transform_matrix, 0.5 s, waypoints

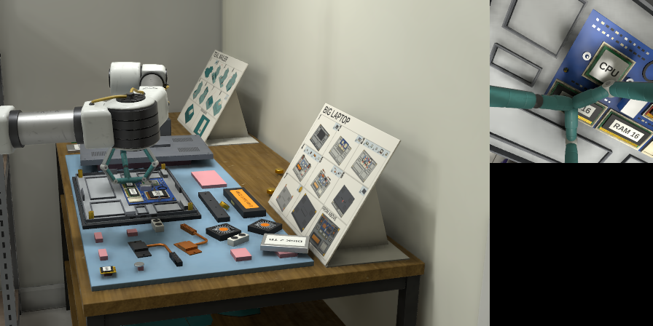R 512 48 7, 0 0 -100, -2 -100 0, 0, tips 0 -4 163, 6 3 164, -5 3 164. Base. Camera 255 -1649 553, 31 91 -27, 95 -32 1
matrix: 1.000 -0.018 -0.004 0.512 -0.018 -1.000 0.002 0.048 -0.005 -0.002 -1.000 0.007; gripper: 0.000; thumb: 0.000 -0.004 0.163; index: 0.006 0.003 0.164; middle: -0.005 0.003 0.164
base: 0.000 0.000 0.000

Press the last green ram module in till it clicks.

matrix: 1.000 -0.019 -0.001 0.513 -0.019 -1.000 0.005 0.047 -0.001 -0.005 -1.000 0.008; thumb: 0.000 -0.002 0.164; index: 0.002 0.001 0.164; middle: 0.000 0.000 0.164
